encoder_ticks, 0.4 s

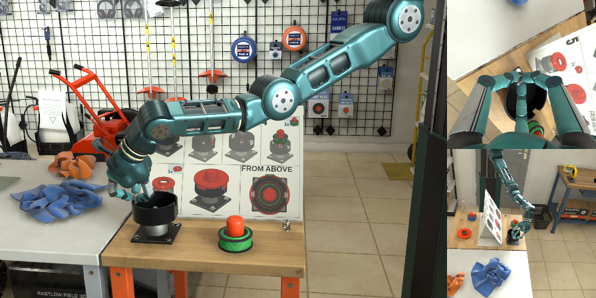R joints -16 57 35 -28 -61 168, 695 48 953, 2 -59 -81, -92 -32 21, 9, tips 0 -14 152, 9 5 150, -13 7 152. Torso joints 702. Base. Camera 562 1108 1385, -7 -95 -30, -100 8 -2
1861,2696,2450,1734,1353,3963,9,0,-14,152,9,5,150,-13,7,152,702,0,0,2048

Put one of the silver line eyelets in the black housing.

1861,2697,2450,1734,1353,3963,15,0,-16,152,12,7,151,-15,8,151,702,0,0,2048
